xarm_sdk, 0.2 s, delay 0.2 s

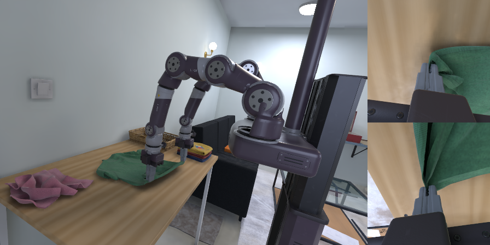R 402 -133 65, -8 -1 -100, 100 -4 -8, 3. L 443 136 52, -2 0 -100, 98 -21 -2, 2. Base. Camera 70 759 463, 37 -91 -19, -91 -40 14
right.set_servo_cartesian([401.8, -132.9, 65.2, -175.4, 0.9, 87.9])
right.set_gripper_position(26)
left.set_servo_cartesian([443.3, 135.6, 51.7, -178.7, 0.0, 78.1])
left.set_gripper_position(22)
base.move(0.0, 0.0, 0.0)

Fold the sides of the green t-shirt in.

right.set_servo_cartesian([356.1, -133.3, 26.1, -172.6, 1.8, 88.0])
right.set_gripper_position(27)
left.set_servo_cartesian([408.6, 136.0, 30.8, -176.9, -0.1, 78.1])
left.set_gripper_position(158)
base.move(0.1, 0.1, 0.0)
